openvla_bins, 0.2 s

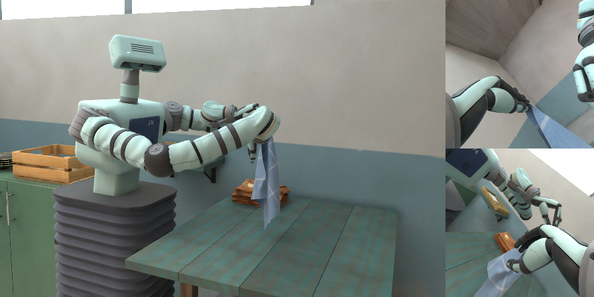R 91 22 1286, -3 83 56, 1 -56 83, 25, tips 13 21 104, 18 58 105, 3 58 106. L 144 -80 1368, 75 63 -17, -57 76 32, 0, tips 13 -35 106, 20 -41 105, 3 -40 106. Base. Camera 1324, 3 -99 -16

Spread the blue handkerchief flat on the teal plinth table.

128 128 128 128 128 128 80 128 128 128 128 128 128 128 128 128 128 128 128 128 128 128 0 128 128 128 128 128 128 128 128 128 128 128 128
